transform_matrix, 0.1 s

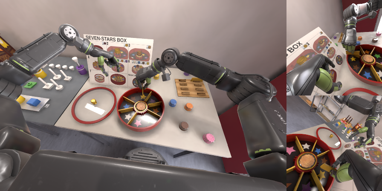R 455 54 95, 0 6 -100, -3 100 6, 0, tips 15 38 124, 16 52 126, 6 44 64, -10 42 57, -22 41 51. L 495 225 159, -26 -23 -94, -63 78 -1, 33, tips 15 -14 124, 15 -80 125, 6 -43 74, -10 -40 66, -22 -39 60. Base. Camera 97 10 503, 59 7 -80, 11 -99 0
right matrix: -1.000 -0.031 0.002 0.455 -0.031 0.998 0.063 0.054 -0.004 0.063 -0.998 0.095; gripper: 0.000; thumb: 0.015 0.038 0.124; index: 0.016 0.052 0.126; middle: 0.006 0.044 0.064; ring: -0.010 0.042 0.057; little: -0.022 0.041 0.051
left matrix: -0.733 -0.628 -0.262 0.495 -0.586 0.778 -0.226 0.225 0.346 -0.012 -0.938 0.159; gripper: 0.033; thumb: 0.015 -0.014 0.124; index: 0.015 -0.080 0.125; middle: 0.006 -0.043 0.074; ring: -0.010 -0.040 0.066; little: -0.022 -0.039 0.060
base: 0.000 0.000 0.000

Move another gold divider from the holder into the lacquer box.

right matrix: -0.975 -0.220 -0.013 0.442 -0.221 0.973 0.070 0.075 -0.002 0.071 -0.997 0.088; gripper: 0.001; thumb: 0.015 0.046 0.121; index: 0.017 0.045 0.123; ring: -0.011 0.042 0.056; little: -0.021 0.040 0.052
left matrix: -0.732 -0.628 -0.262 0.495 -0.587 0.778 -0.225 0.225 0.346 -0.011 -0.938 0.159; thumb: 0.015 -0.013 0.124; middle: 0.006 -0.043 0.073; ring: -0.010 -0.040 0.065
